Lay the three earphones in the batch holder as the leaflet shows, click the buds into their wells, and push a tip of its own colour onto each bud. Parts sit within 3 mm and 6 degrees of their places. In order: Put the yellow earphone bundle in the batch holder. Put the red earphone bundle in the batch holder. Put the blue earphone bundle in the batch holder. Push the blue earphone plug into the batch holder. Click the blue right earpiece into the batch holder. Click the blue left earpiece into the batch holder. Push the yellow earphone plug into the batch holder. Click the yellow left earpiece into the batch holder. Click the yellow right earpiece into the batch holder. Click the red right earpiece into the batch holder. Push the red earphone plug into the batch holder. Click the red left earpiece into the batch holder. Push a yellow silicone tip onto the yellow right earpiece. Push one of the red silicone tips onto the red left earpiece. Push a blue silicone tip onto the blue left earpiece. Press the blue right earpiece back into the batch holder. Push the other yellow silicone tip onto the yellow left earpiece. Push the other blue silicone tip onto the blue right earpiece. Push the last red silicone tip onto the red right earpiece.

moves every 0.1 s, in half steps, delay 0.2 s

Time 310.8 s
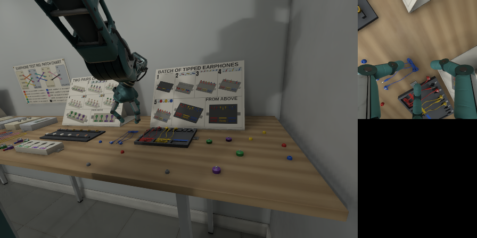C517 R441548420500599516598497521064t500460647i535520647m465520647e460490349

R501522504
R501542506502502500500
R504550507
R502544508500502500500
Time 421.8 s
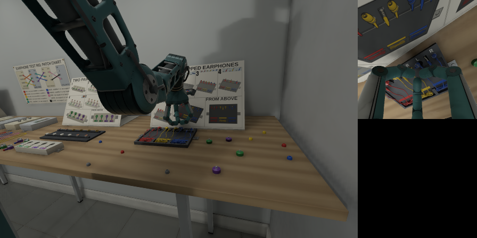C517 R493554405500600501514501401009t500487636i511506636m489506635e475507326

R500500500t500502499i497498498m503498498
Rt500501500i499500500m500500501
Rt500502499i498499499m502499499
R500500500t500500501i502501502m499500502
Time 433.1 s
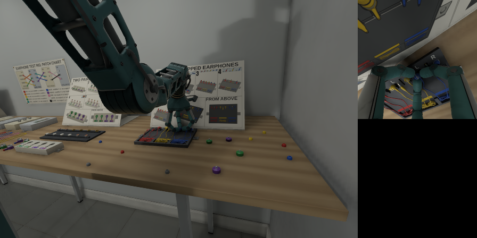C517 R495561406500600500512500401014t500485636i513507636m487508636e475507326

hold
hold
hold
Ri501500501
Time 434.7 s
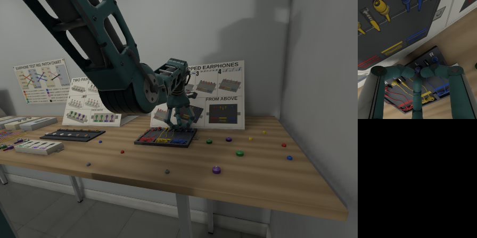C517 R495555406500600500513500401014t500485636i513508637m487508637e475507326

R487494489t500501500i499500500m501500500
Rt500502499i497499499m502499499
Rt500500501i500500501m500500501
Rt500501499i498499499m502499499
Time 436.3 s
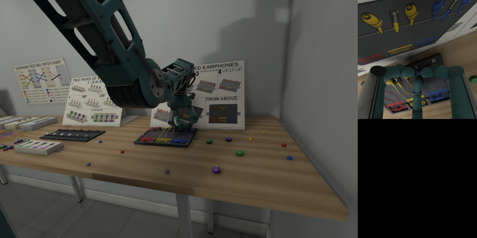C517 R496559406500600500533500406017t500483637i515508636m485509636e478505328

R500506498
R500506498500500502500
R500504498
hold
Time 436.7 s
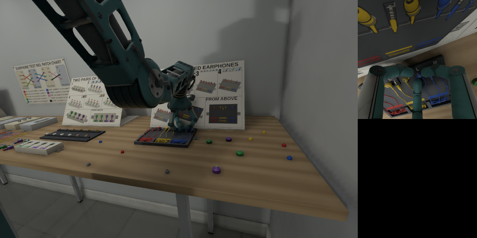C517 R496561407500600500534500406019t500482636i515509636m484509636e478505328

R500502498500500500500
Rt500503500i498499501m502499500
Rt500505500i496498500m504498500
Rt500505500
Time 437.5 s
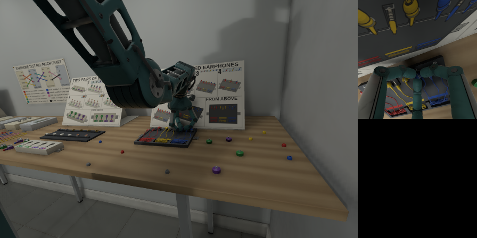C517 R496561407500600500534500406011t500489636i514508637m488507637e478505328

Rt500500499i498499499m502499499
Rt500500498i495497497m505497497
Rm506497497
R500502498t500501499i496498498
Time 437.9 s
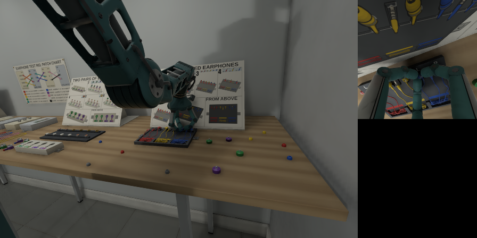C517 R496561407500600500534500406009t500491636i514508636m489507636e478505328

hold
Rm504498498
R500500498500502502500
R500496498500514502500
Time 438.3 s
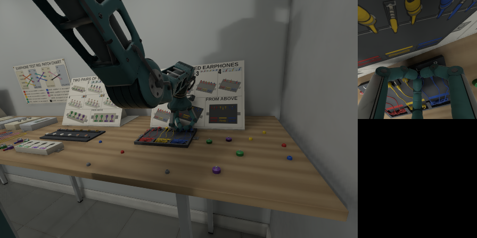C517 R496561407500600500534500406008t500491635i514508636m490506636e478505328

R497492497500526500500
R495494495500532500500m504498498
R492498494500530500500t500501500
R495502497500518500500m504498498
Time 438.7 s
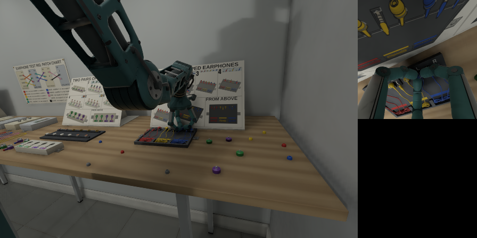C517 R496560407500600500523500403008t500491635i513508636m490506636e477505328

R498504500
R500506502500502500500m504498498
Ri496498498m504498498
Ri496499498m504498498
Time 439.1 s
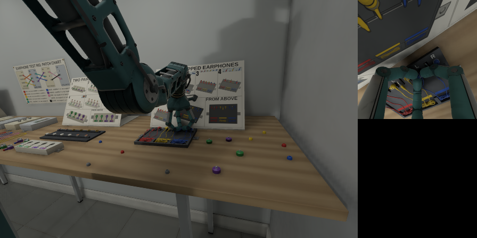C517 R495560406500600500512500401008t500491636i514508636m490506636e475507326

R500504500i496499498m504498498
Ri496499498m504498498
Ri496499498m504498498
Ri497499499m503499499
Ri499500500m501500500
Rt500499500i501500500m499500500
Rt500498500i501501500m499501500
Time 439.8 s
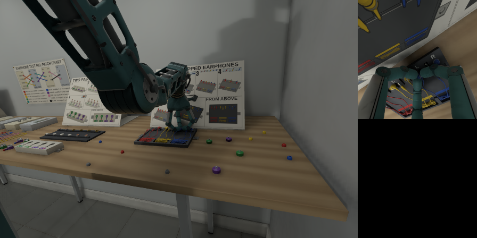C517 R495560406500600500511500401007t500491636i514508636m490506636e475507326

Rt500497500i502501500m498501500
Rt500497500i503502500m498501500
Rm497502500
Ri503502501m498501500
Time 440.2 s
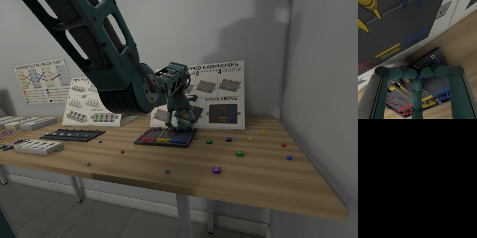C517 R495561406500600500511500401011t500489636i515508636m488507636e475507326

Rt500499500i503502501
Ri504502502
hold
Ri504502502
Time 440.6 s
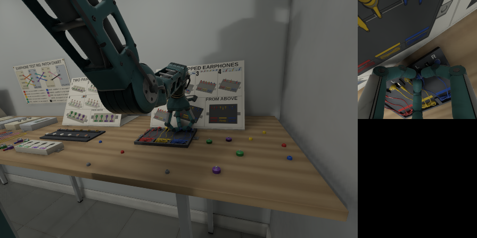C517 R495561406500600500512500401014t500487636i516509635m486508636e475507326

hold
Ri504502502
R502498500
R502492500i504502502
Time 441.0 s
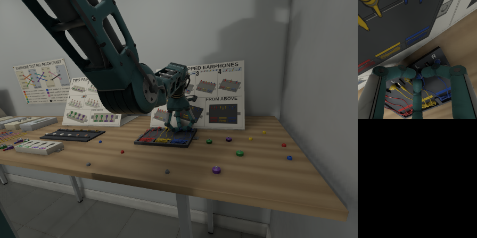C517 R495561406500600500512500401015t500487636i516509635m486508636e475507326

R502486500i504502502
R502488500
R500494500t500498500i498499500
Rt500497500i496498499
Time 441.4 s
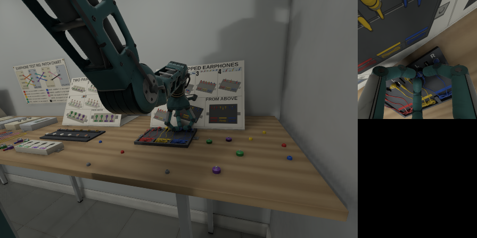C517 R495559406500600500512500401018t500487636i519511637m486508636e475507326

Ri495497499
Rt500499501
R500496500t500502501m502499501
R498482499500498500500t500504501i496498500m504498501
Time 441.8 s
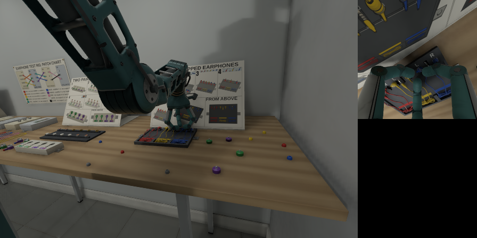C517 R495559406500600500512500401017t500484636i517510637m486508636e475507326

R495468495500496500500t500504500i496498500
R487472489500492500500i496498500
R482484486500492500500t500501499i498499499m502499498
R487496491t500503498i497498498m504498497
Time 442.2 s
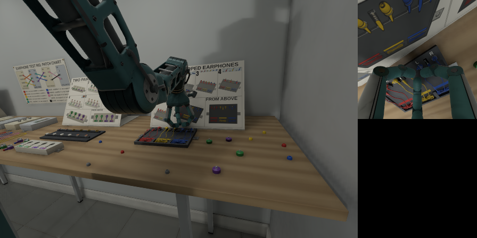C517 R495555406500600500513500401010t500487637i513507636m489506637e475507326

R495498497500498500500t500501500i499499500m501500500
Rt500500501
hold
hold
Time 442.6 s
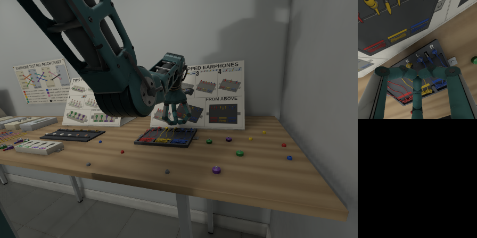C517 R492553404500600500517500401004t500490635i510506635m492505635e474508325

Rt500497500i502501500m497502500
Rt500493500i505503500m494504500
hold
hold
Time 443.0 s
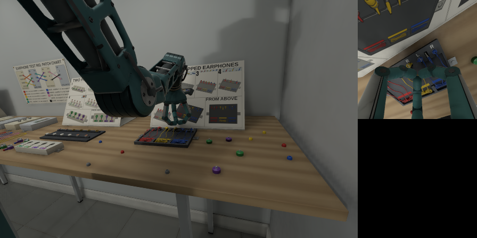C517 R492553404500600500517500401008t500488637i511506636m490506636e474508325

hold
hold
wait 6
R518508508500522500500
R536518513500542500500
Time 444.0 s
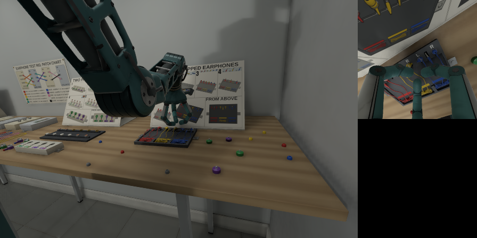C517 R492553404500600500517500401019t500482637i515509636m485509636e474508325

R530528511500536500500
R514534505500518500500
R502530501
R502518500
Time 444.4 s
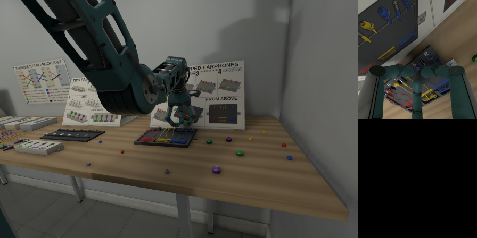C517 R497558406500600500495500400019t500482637i515509636m485509636e475507326

R500508500
R500506500
hold
R500504500
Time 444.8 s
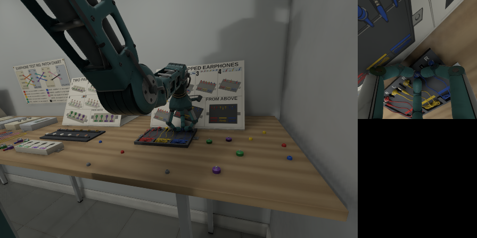C517 R497561406500600500494500400018t500482637i515509636m485509636e475507326

Ri501501501
hold
hold
hold
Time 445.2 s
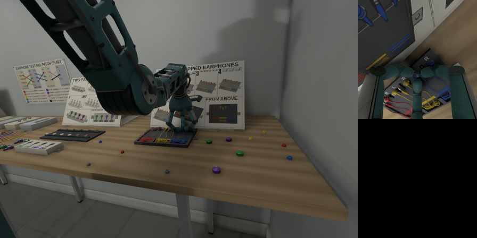C517 R497561406500600501494501400018t500482637i515508636m485509636e475507325

Ri502501502
Rt500502500i499500501m502499500
Rt500505500i497498501m504498500
Rt500505500i496498501
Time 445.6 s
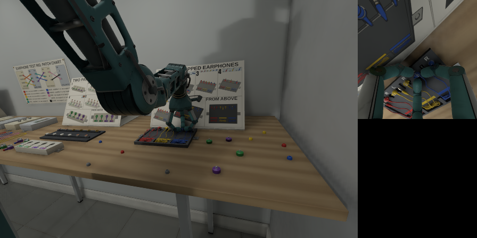C517 R497561406500600501494501400018t500482636i515509636m485509636e475507325

Rt500505500i496498501m504498500
Rt500504500i496498500m504498500
R500504500500500500500t500499500i496498500m500500501
R500504500t500501499i499499499m501499499
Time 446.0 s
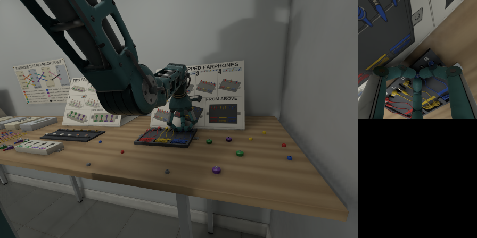C517 R497561406500600500494500400009t500487636i511507636m488507636e475507326

Rt500502498i497498497m503498497
hold
hold
hold
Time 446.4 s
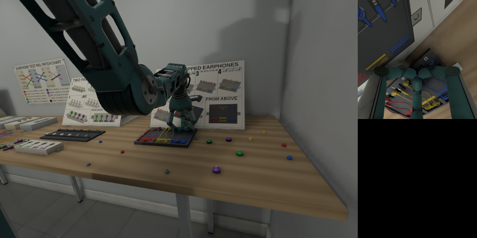C517 R498561406500600501494501400008t500488636i510506636m489506636e475507325

hold
hold
R496494501500504500500
R494486501500506500500
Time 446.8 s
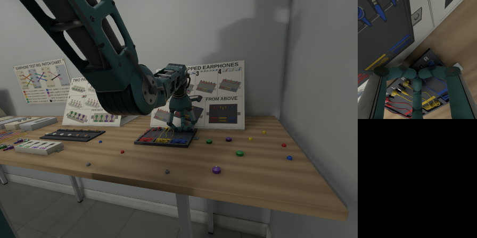C517 R498561406500600501494501400008t500488636i511506636m489506636e475507325

R489486505500508502500
R485494506500510502500
R489502505
R496506501
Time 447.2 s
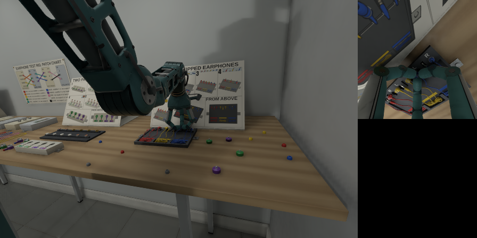C517 R496559406500600501489501401008t500488636i511506636m489506636e474507325

hold
R500504500
R500502500
hold
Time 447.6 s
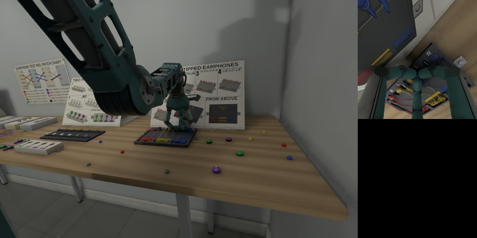C517 R495560407500600501487501401008t500488636i511506636m489506636e473507326

hold
Rt500501500i498499499m502498499
Ri498498498
Ri499499499m501499499
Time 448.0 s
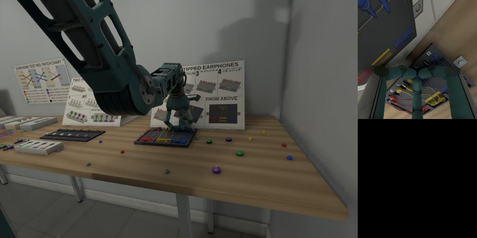C517 R495560407500600501487501401008t500488636i511506636m489506636e473507326

Rt500500499i499500500m500500499
Rt500499500i501501500m499500500
Rt500498500i502501500m498501500
Rt500497500i503502500m498501500
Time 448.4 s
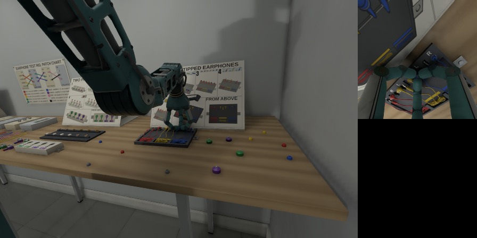C517 R495560407500600501487501401008t500488636i511506636m489507636e473507326

Rm498501500
Rt500498500
hold
hold
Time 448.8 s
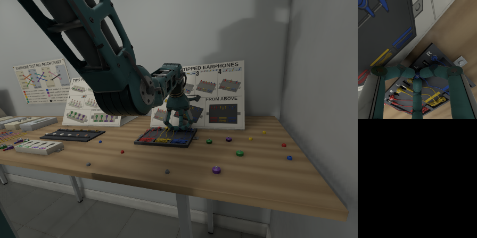C517 R495560407499600501487501401014t500485636i513508636m487508636e473507326

hold
hold
hold
hold
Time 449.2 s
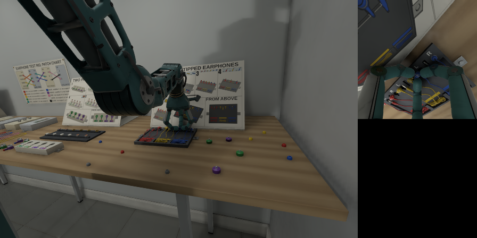C517 R495560407500600501487501401015t500484636i514508636m486508636e473507326

R500490500
R500484500
R500486500
hold
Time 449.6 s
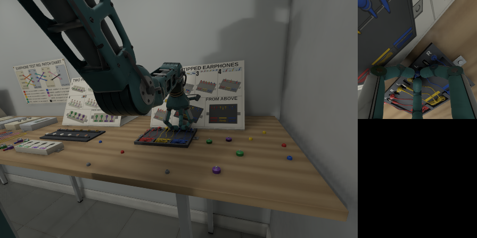C517 R495558407500600501487501401015t500484636i514508636m486508636e473507326

hold
hold
R495484495500482500500t500505500i496498500m504498500
R490472492500466498500t500502500i498499499m502499499
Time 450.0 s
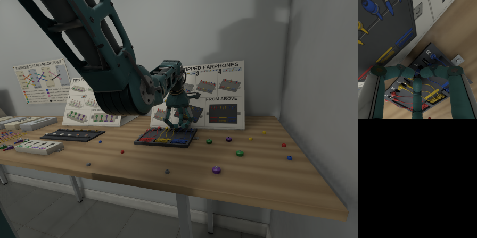C517 R495558407500600501487501401015t500484636i514508636m486508636e473507326

R487476489500458498500i499499500m501499500
R487488489500462500500t500499500i499500500m501500500
R492496494500478502500t500502499i497498499m503498499
Rt500499500i500500501m500500501
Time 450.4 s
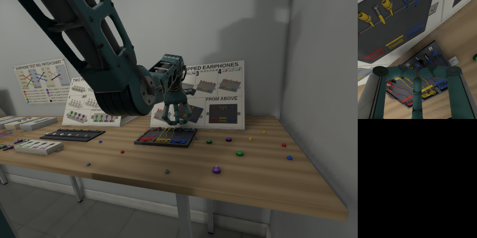C517 R493554405501600501511500401010t500486636i512507636m488507636e474507325

R500502500498498500500t500502500i498499499m502499499
R500500500t500501501i500500501m500500501
R498500500500500500500t500501500i499499499m501499499
Rt500502499i497498498m503498498
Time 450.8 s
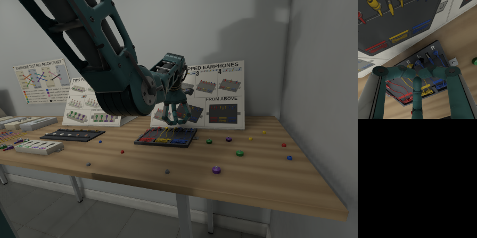C517 R492553404500600500517500402007t500487636i510506636m490506636e474508325

R500500498t500501500i499500500m501500500
Rt500502499i498499499m502499499
R504502501500500498500t500500501i502501502m498501502
R514510507494496485500
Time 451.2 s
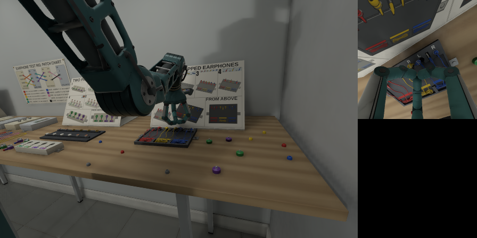C517 R492553404500600501517501401004t500489636i508505635m492505635e474508325

R524518512491494471500t500499501
R519524512492496475500
R509526504
R502518500
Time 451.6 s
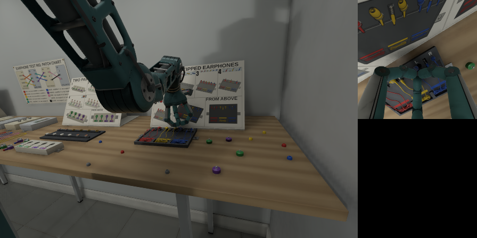C517 R496556406512599496519494402006t500489636i510506636m490506636e474506327

R501512498
R505510497
R509508496t500500501
R511506495
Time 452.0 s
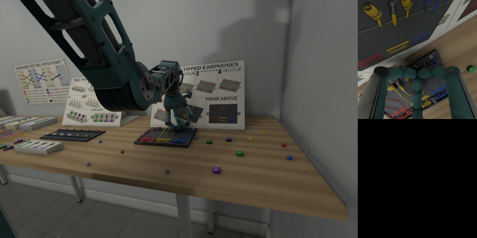C517 R496559406515599496519493402007t500489636i510506637m489506636e473506328

R511508495m501499501
R511508493
R511508493m502499501
R509510494t500500501
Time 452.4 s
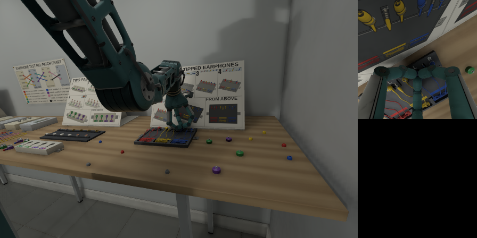C517 R497558406515599496519493402007t500489636i510506637m489506636e474506328

R505510497
R507512496
R509512496t500500502
R511514495
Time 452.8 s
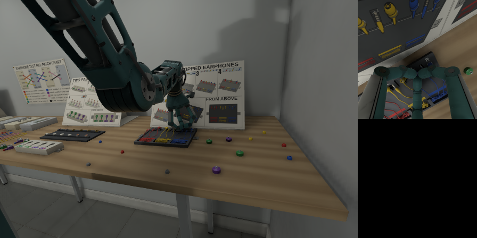C517 R498559405515599496519493402006t500489636i510506637m490506636e474506328

R507508496
R505508495
Rt500501499
hold
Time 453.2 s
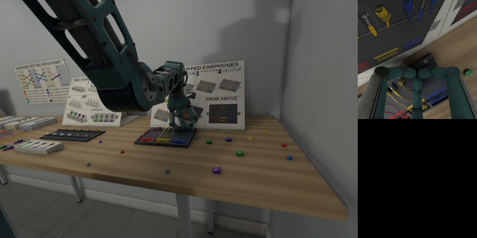C517 R500559405515599496519493402006t500488638i510506637m491505635e474506328

Rm499501502
Rt500501499
Rm498501503
R501504496t500499498i502501500m496503503
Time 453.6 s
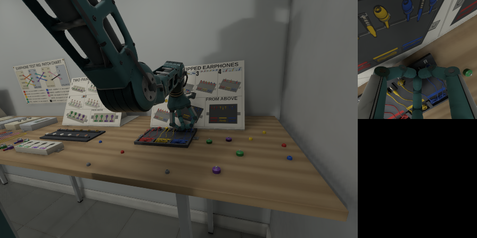C517 R500560405515599496519493402006t500488638i510506637m492505635e475506327

R499482494501498506500t500498498m494503503
R492460494503498514500i502501500m493504503
R480460493505500519500m497502501
R471480491506500523500t500499501m500500499
